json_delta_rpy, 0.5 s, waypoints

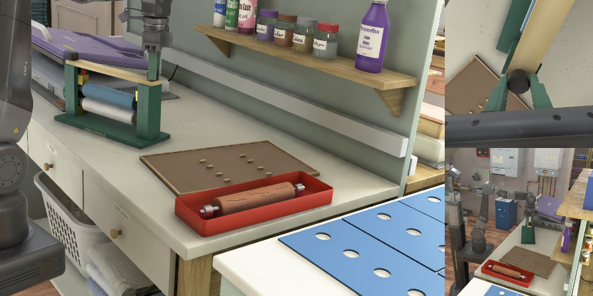R 528 15 201, 0 0 -100, 78 63 0, 31. Camera -444 -1162 570, 69 64 -35, 70 -71 7

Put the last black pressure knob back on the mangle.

{"arm": {"position": {"x": -2.8, "y": 0.0, "z": -2.0}, "rotation": {"roll": -0.1, "pitch": 0.0, "yaw": -62.5}, "grip": 0.37}}
